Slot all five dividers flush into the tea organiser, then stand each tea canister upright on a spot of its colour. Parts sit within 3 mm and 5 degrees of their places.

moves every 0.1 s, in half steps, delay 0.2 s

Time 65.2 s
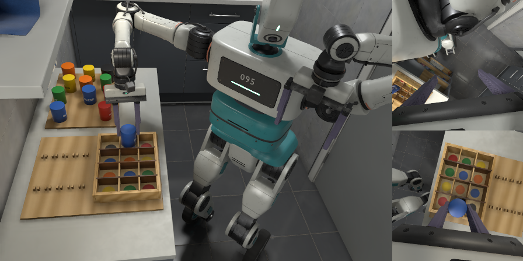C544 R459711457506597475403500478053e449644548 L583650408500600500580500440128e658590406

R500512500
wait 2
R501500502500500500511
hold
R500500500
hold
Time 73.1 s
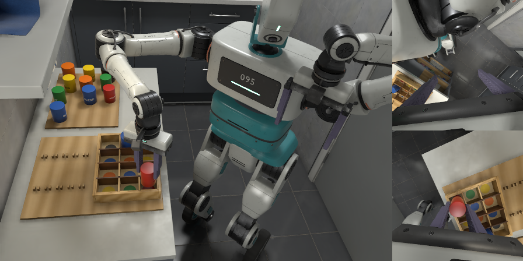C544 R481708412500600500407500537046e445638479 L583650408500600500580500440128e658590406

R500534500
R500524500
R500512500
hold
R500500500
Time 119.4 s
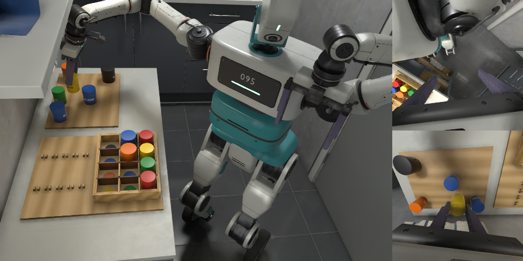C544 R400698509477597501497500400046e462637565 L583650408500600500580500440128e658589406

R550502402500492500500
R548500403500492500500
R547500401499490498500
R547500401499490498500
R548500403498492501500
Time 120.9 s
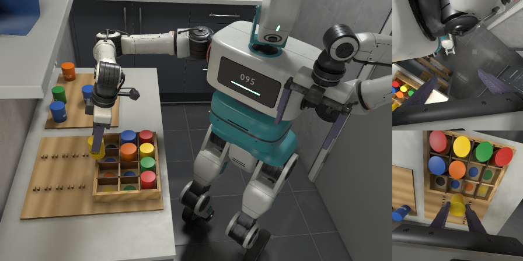C544 R440698426478597496521501402046e440650498 L583650408500600500580500440128e658589406

R532518435500494500500
R521522455498496501500
R510520478
R502514495
R501510502
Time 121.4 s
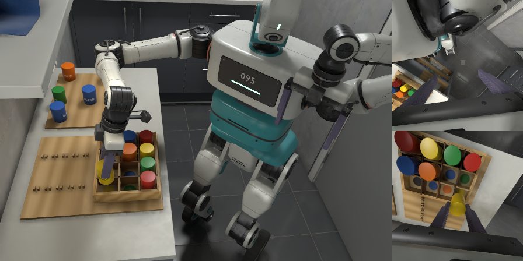C544 R449702408478597494527500404046e444650483 L583650408500600500580500440128e658589406

hold
hold
R498500501
R498500501502500499500
R500500500
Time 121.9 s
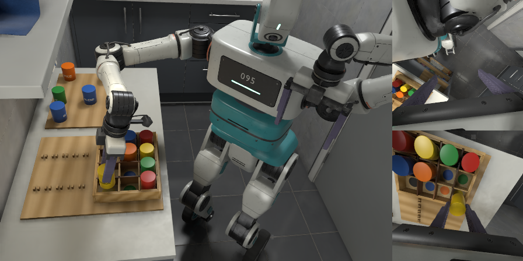C544 R449704408478597493527500404046e443651484 L583650408500600500580500440128e658589406

hold
R500502500
R500514500
R498526501
R498536501
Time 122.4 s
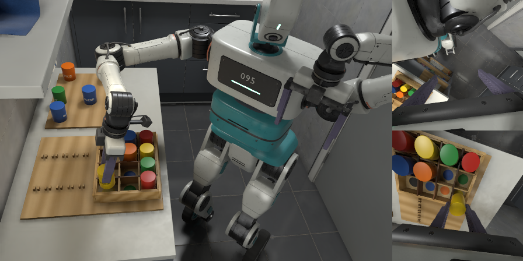C544 R449705408479598494527500404046e444652483 L583650408500600500580500440128e658589406

R500540500
R500534500
R500524500
R500514500
hold
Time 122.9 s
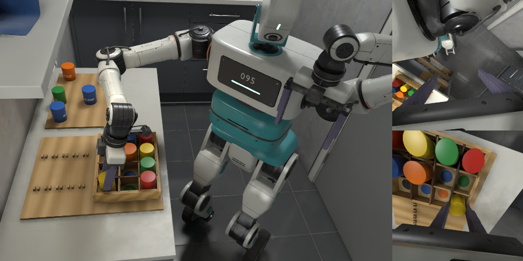C544 R449715408479597494527500404046e444655484 L583650408500600500580500440128e658589406

hold
R500500500500500500511
hold
hold
hold
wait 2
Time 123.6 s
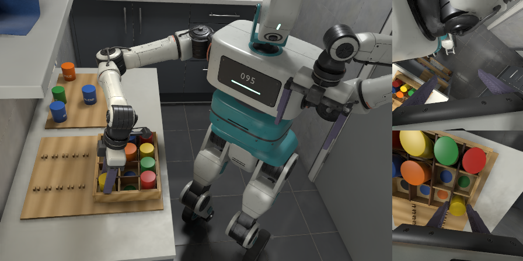C544 R449715408478597494527500404057e444656484 L583650408500600500580500440128e658589406

R500476500
R498452505500500500511
R483442525
R464446547
R449466567
R442488579
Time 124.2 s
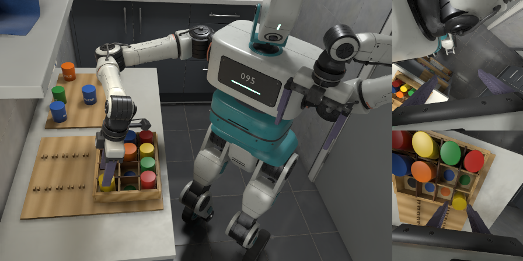C544 R446705412478597494527500404068e442651489 L583650408500600500580500440128e658589406

R438500586
R438502586
R439500583
R439500583
R437500584
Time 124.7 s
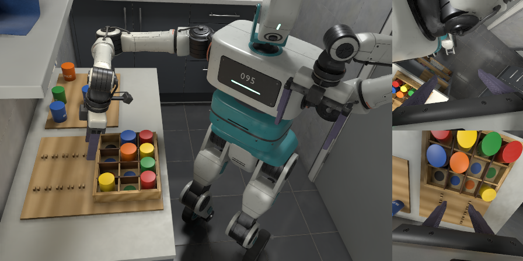C544 R430702434479597494527500404068e439649515 L583650408500600500580500440128e658589406

R438500586
R440500585
R437500584
R437500584
R439500583
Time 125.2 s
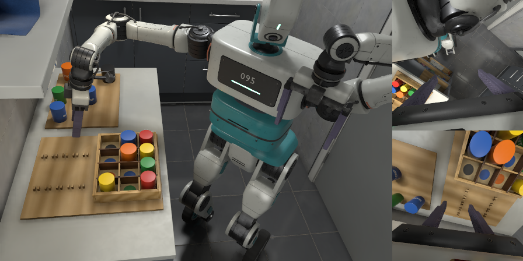C544 R413702458479597494527500404068e444647537 L583650408500600500580500440128e658589406

R437500584
R437502584
R442506579
R447510572
R460516556
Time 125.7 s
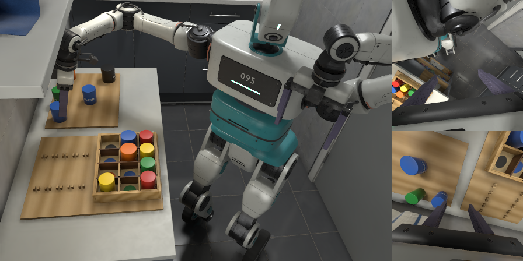C544 R395703481479598494527500404068e450644550 L583650408500600500580500440128e658589406

R473522537
R488520517
R498514505
R500508500
R500504500
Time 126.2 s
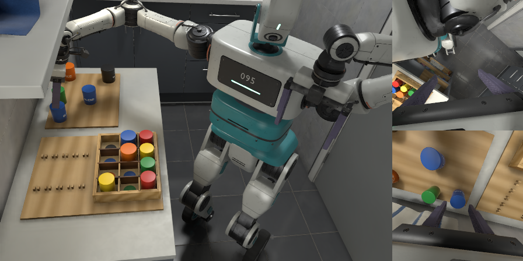C544 R388707492479598494527500404068e452643553 L583650408500600500580500440128e658589406

hold
R500502500
hold
hold
R499520498
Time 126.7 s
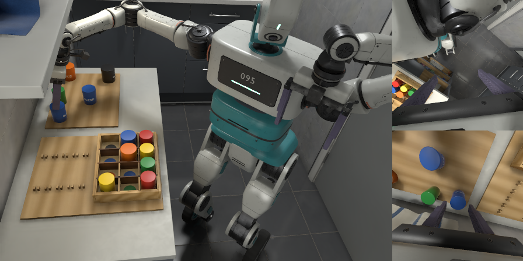C544 R388708492478597494527500404068e452643553 L583650408500600500580500440128e658589406

R499538498
R499540498
R500532500
R500518500
hold
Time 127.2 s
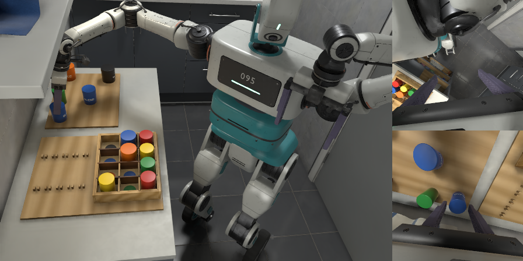C544 R387716492479598494527500404068e451644552 L583650408500600500580500440128e658589406

hold
R500500500498500501473
hold
hold
hold
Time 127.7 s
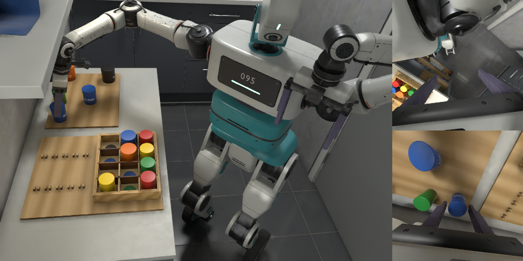C544 R387717492478597494527500404068e452644552 L583650408500600500580500440128e658589406

hold
hold
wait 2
R507476501
R518450501e508500512
R536430497e510498517
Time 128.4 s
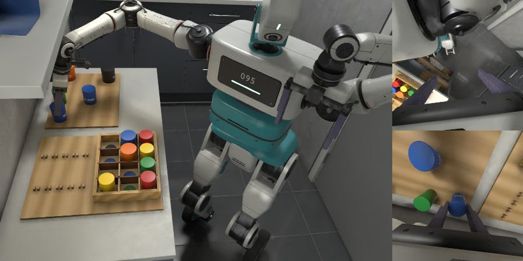C544 R388717492478597494527500404052e452643553 L583650408500600500580500440128e658589406

R554420488e509494516
R565422475e502494505
R571432459e492500493
R573450443
R574468431
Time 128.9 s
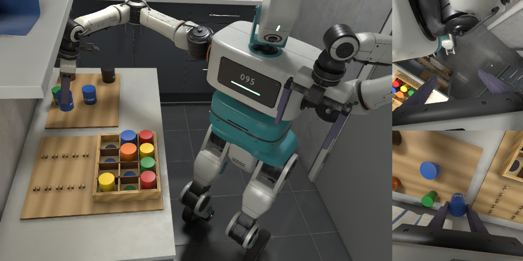C544 R401697488478597494527500404052e454643556 L583650408500600500580500440128e658589406

R574482422
R571492419
R570498417
R569500416e465506424
R569500416e469502417
